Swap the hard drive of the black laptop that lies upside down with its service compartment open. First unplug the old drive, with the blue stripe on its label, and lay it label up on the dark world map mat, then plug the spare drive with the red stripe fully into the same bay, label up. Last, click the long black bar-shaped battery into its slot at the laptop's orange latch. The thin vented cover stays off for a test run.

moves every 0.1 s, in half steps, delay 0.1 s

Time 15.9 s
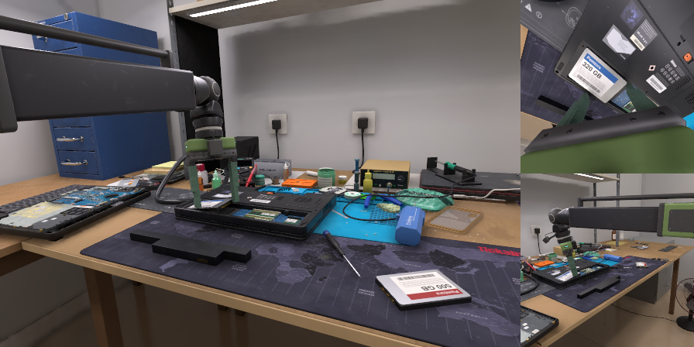C513 R476554422509597478588502547081e460489413

R497502501
R497502503502494501497
hold
hold
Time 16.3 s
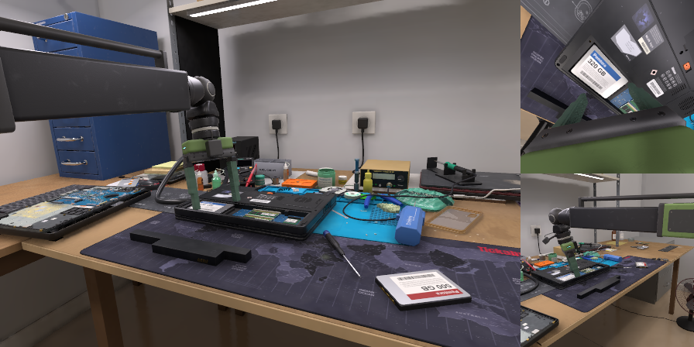C513 R475554422512597479584502554081e459489412

hold
R500498500500500500500
hold
hold
hold
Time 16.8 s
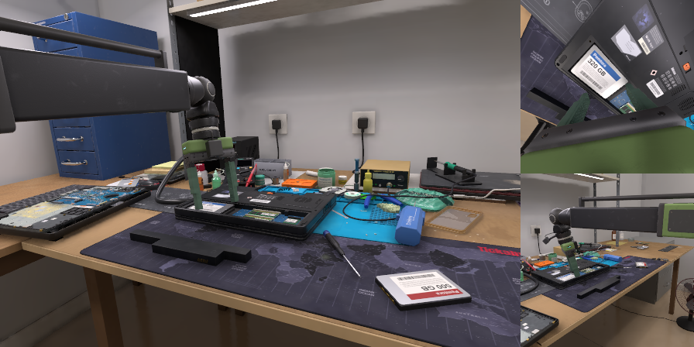C513 R475554422512597479584502554080e459489412

R498500499502500496500
R497500501505500493500
R495500502506504490500
R494500504507510488500
R493498506506518490500
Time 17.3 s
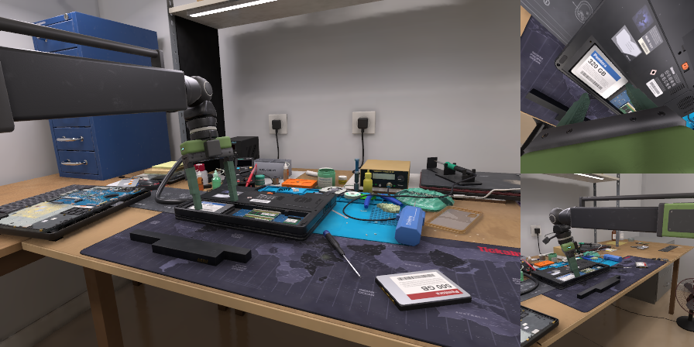C513 R475554422515597481585497553080e456489411

R492498508504524491500
R494498508502524494500
R497500512502520496500
R503500510
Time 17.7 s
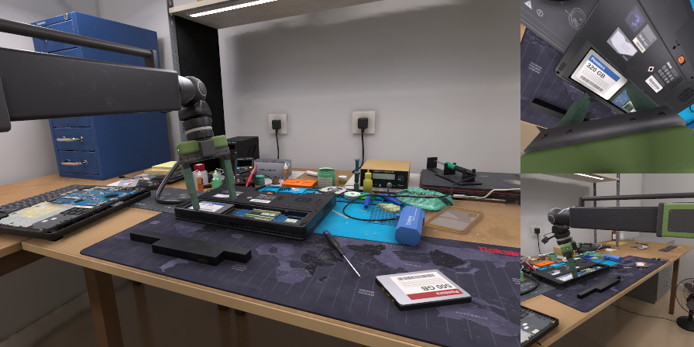C513 R474554423517597482590492543080e454489412

R506502507500504500500
R508500506500494500500
R508500506500486500500
R508500506500480500500
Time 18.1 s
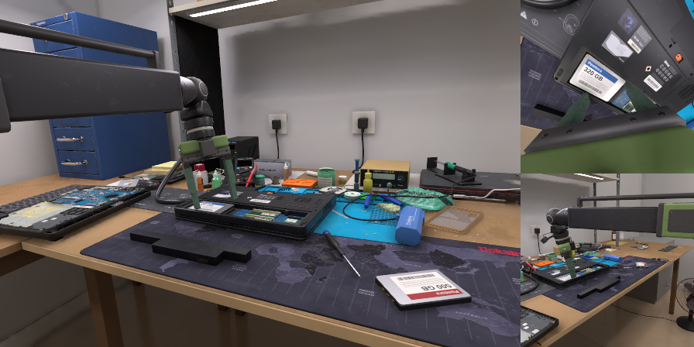C513 R475554424517597482591492541080e455489413

R509500504500476500500
R510500502500476500500
R513500501500476500500
R511500500500478500500
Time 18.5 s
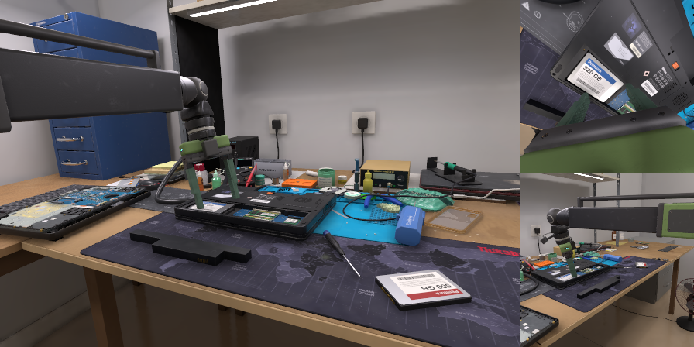C513 R476554425519597484585492552080e455489412

R510500502500478500500
R505500504499476502500
R501500507499474502500
R499502508498472504500
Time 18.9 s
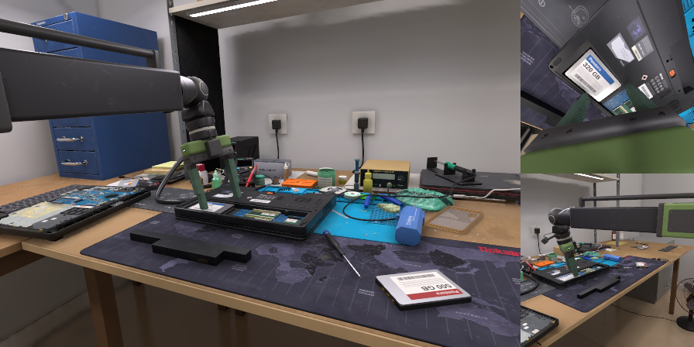C513 R478554425521597486578492562080e456489411

R496502509498472504500
R496502509498472506500
R494502508498472506500
R494502508498472506500
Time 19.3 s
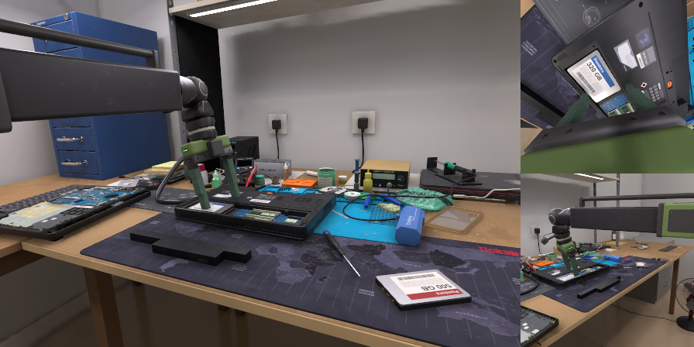C513 R477554427520597488568495573080e455489411

R494502508498472506497
R494502508500472506500
R492502508500472506500
R493502506500472506500
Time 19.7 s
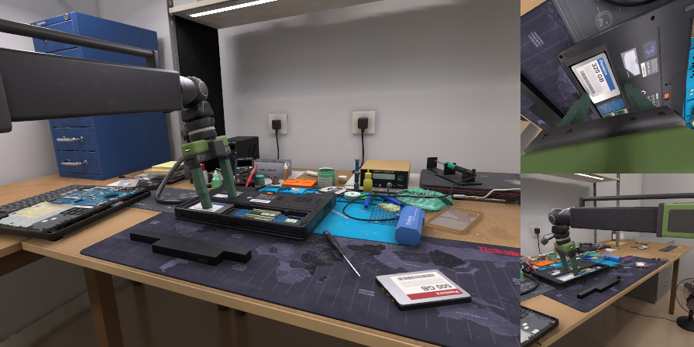C513 R476555428519598490556498583077e455489411

R491502505498472506496
R493502501
R494500498498488504493
R494500493
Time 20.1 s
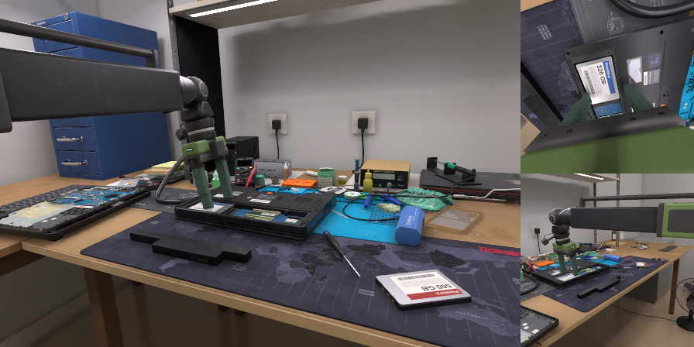C513 R475555429517598492544500590067e455489410

R495500491500498500490
R496500490500500500500
R495500491
hold
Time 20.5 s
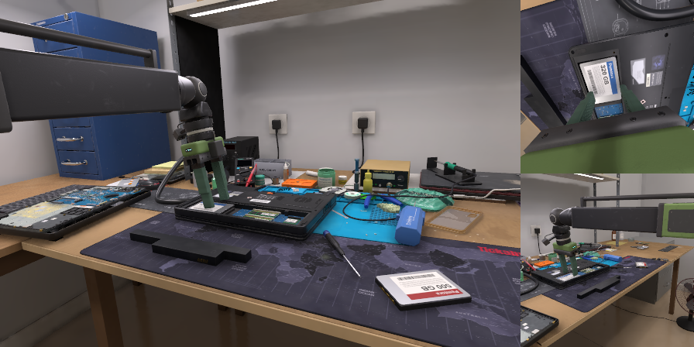C513 R474555427517598492543500590056e455489409

hold
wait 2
R500496500
R500484500e500484500
R500470500e500472500
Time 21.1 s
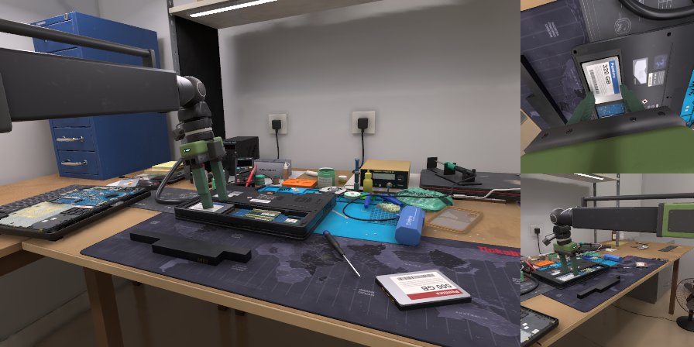C513 R474555427517598492543500590056e454489409

R500464500e500466500
R500472500e500472500
hold
hold
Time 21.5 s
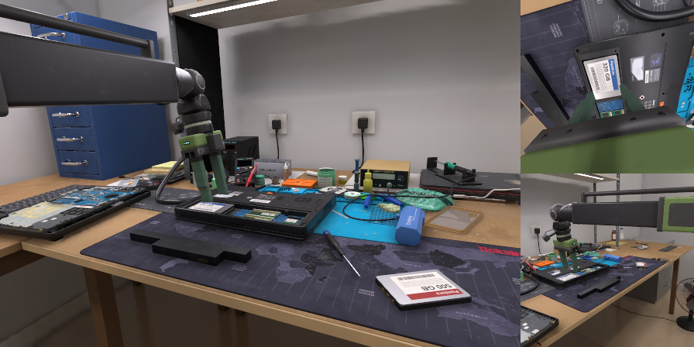C513 R474550427517598492543500590056e454484409

hold
hold
R500502500501516503534
R499502502500536504500
R499502502501558507500
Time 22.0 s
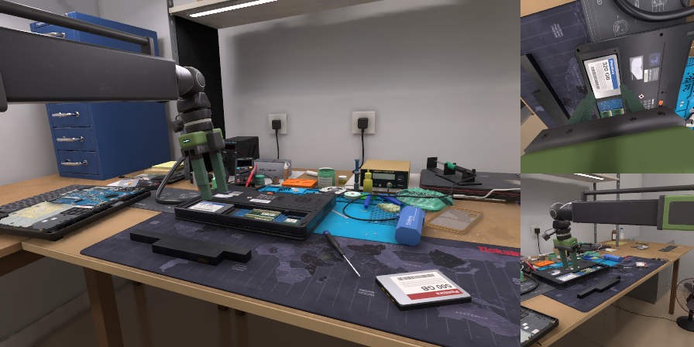C513 R474550427516598492546500589065e455484409

R498504504503574508500
R498504506505584509500
R500502506507590509500
R499502508507592509500
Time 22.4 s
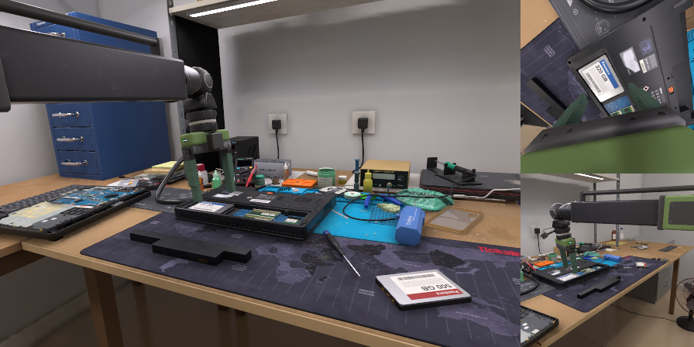C513 R474551427508599489576501564090e460484412

R499502508508592508500
R499502508508592508500
R501502509508592506500
R500502511511592505500
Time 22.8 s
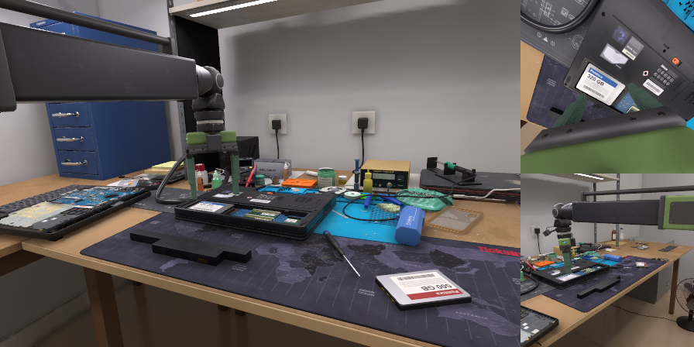C513 R473551429499600491598503520090e466484411

R500500511512590503500
R500500511510582502500
R503500508508570501500
R503500508506554500500
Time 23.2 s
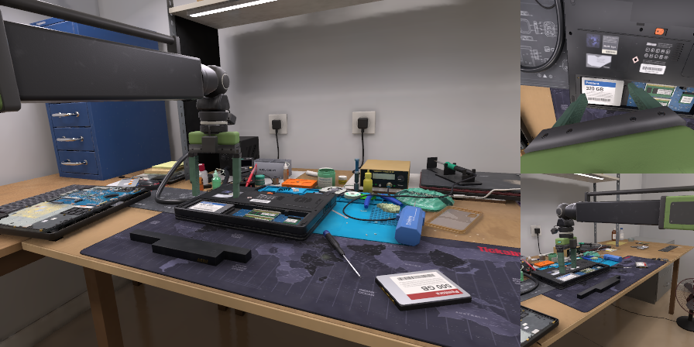C513 R474551430495600499596505473090e467484408

R502500505504538500500
R501500503503522499500
hold
hold
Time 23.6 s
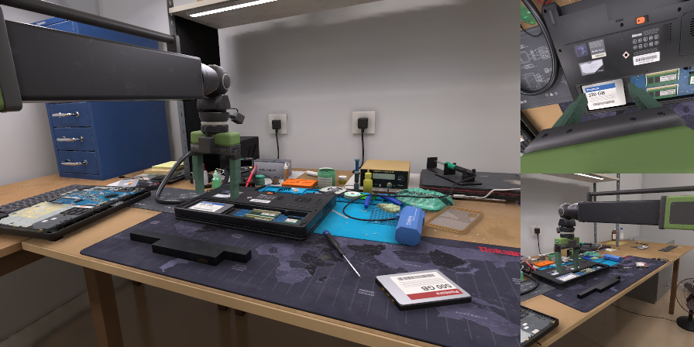C513 R474551431495600502589505454090e467484406

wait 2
R497500501500502500500
R497500503500504500500
hold
R498500504
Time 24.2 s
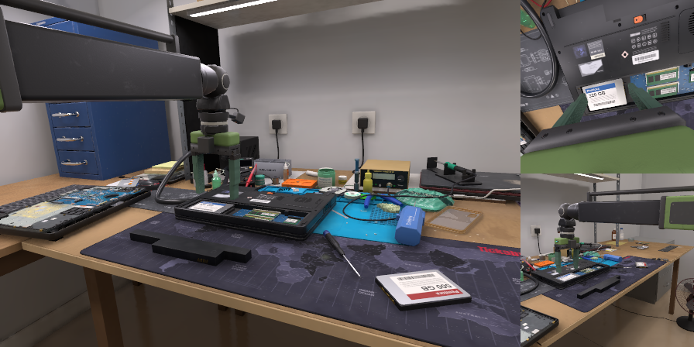C513 R474551431495600502588505452090e467484407

R499500502
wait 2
R500504500
R500516500e501518498
R500532500e501532498
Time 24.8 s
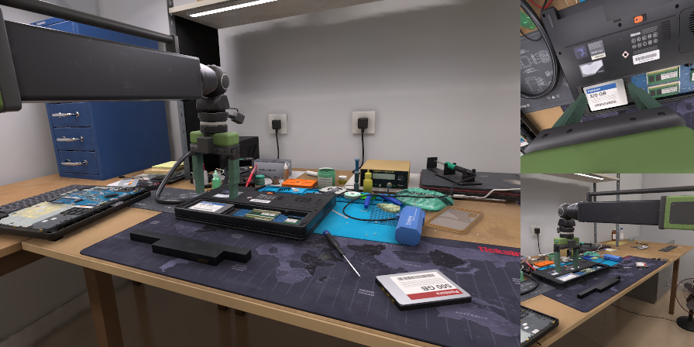C513 R474551431495600502587505452090e467485407

R500540500e501542498
R500536500e501536498
hold
hold
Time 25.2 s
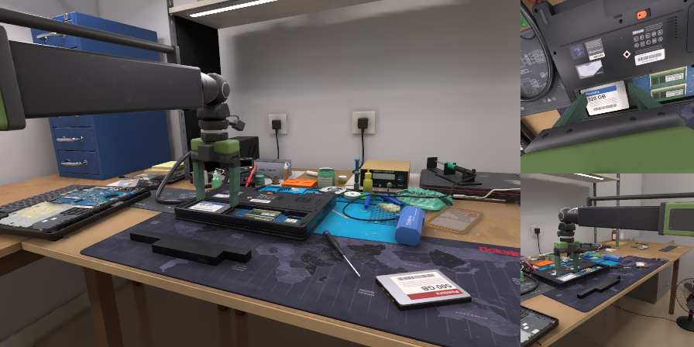C513 R474557431495600502587505452090e467490407

hold
hold
R495500502
R489500506
R485500509
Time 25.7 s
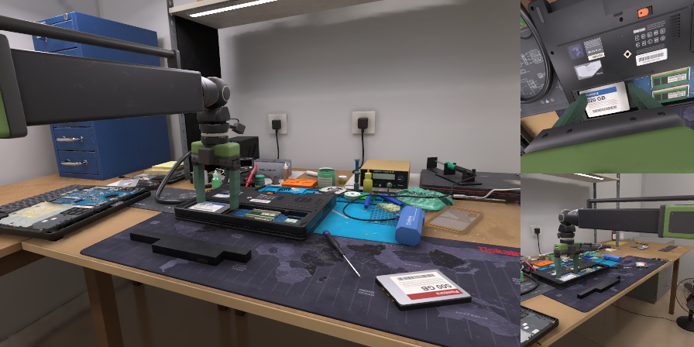C513 R473557431495600502587505452090e467490407

R485500509
hold
hold
hold
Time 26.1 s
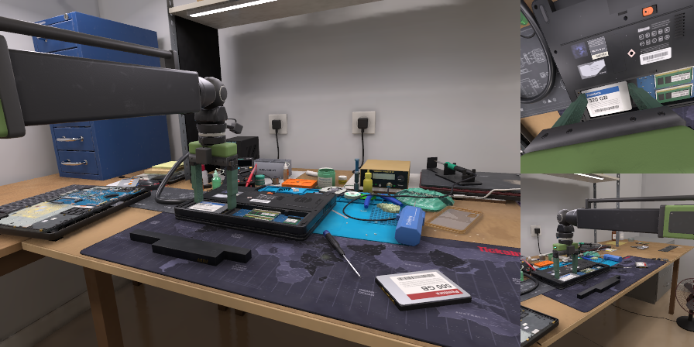C513 R472557432496600502587505452091e465490408

hold
R494496504
R494494504
R494492504
hold
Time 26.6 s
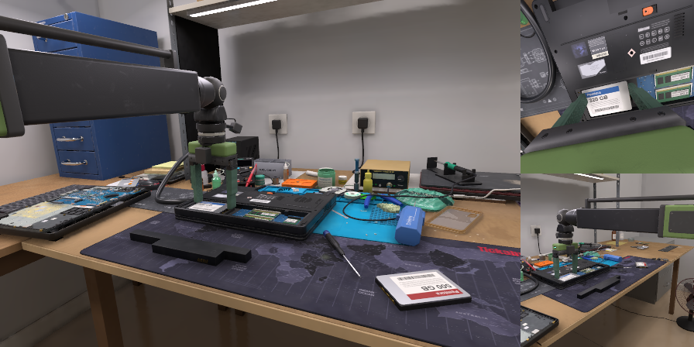C513 R472557432496600502587505452091e465490408

hold
hold
hold
R497500507499506502500
R499500508495512502500
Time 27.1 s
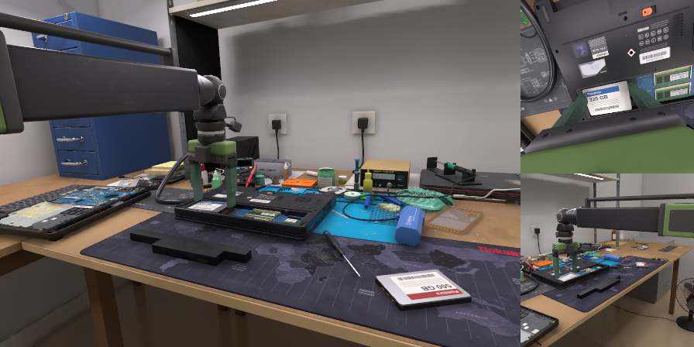C513 R472556432496600502587505452091e465489408

R498500510492514503500
R499500508489512506500
R495498507487508510500
R495496507487504512500
